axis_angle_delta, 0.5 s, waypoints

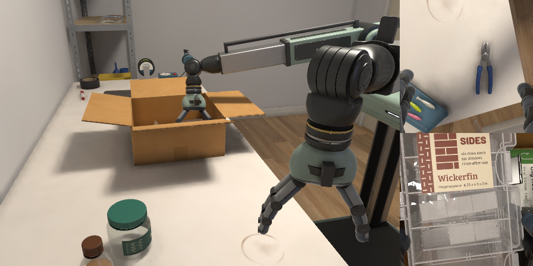R 678 -210 45, 7 37 -93, 100 1 7, 106, tips 0 -64 146, 12 55 146, -12 63 148. L 628 503 192, 0 0 -100, -92 39 0, 126, tips 0 75 145, 12 -74 147, -12 -74 147. Camera 880 847 528, -19 -89 -41, -98 21 0

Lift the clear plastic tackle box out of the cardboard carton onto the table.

right position: 0.4 -1.1 9.6; rotation: 0.94 0.24 -0.25 0.1; gripper: 9.1; thumb: 0.0 2.5 0.3; index: 0.0 -2.3 0.1; middle: 0.0 -1.6 0.4
left position: 0.0 0.0 0.0
